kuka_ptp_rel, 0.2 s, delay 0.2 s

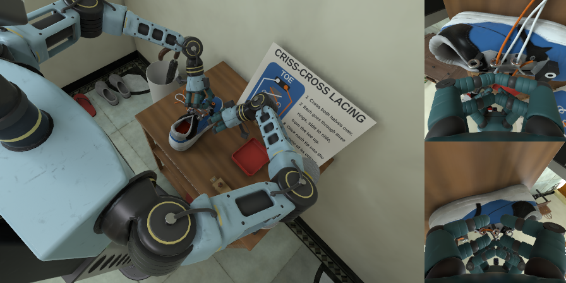R joints 68 36 -90 77 -61 67 34, 455 -61 96, -31 60 -74, -93 -2 37, 14, tips 19 -15 109, 19 15 109, -19 15 109, -19 -15 109. L joints 81 23 -105 73 -54 62 42, 460 -4 112, -31 -51 -80, 93 2 -37, 0, tips 19 5 109, 19 -6 109, -19 -5 109, -19 5 109. Torso joints 718. Base. Camera 87 -280 820, 38 21 -90, 63 -77 9

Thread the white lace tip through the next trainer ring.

R: PTP_REL {A1 -0.50, A2 -0.59, A3 -0.28, A4 -0.03, A5 -0.37, A6 -0.84, A7 0.21}
L: PTP_REL {A1 -0.18, A2 -0.34, A3 -0.04, A4 -0.17, A5 -0.09, A6 -0.23, A7 0.11}
